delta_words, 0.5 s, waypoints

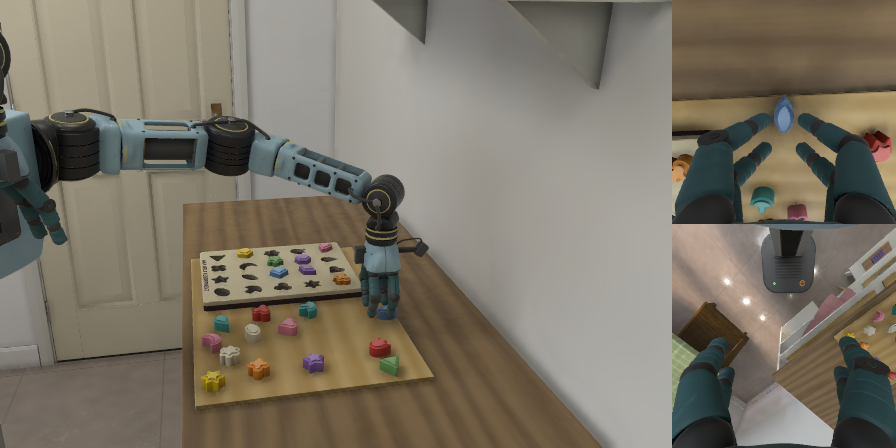R -386 293 666, 0 100 0, 48 0 87, 112, tips 19 -66 131, 19 66 131, -19 66 131, -19 -66 131. L 91 575 1068, 0 100 0, 17 0 -99, 27, tips 19 22 131, 19 -22 131, -19 -22 131, -19 21 131. Base. Camera 1513, 1 36 93, 100 -2 0

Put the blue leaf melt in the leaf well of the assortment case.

R right 0 tipaway 0 L right 1 down 8 tipaway 0 close 23t500492500i500505500m500509500r500492500 B500500500
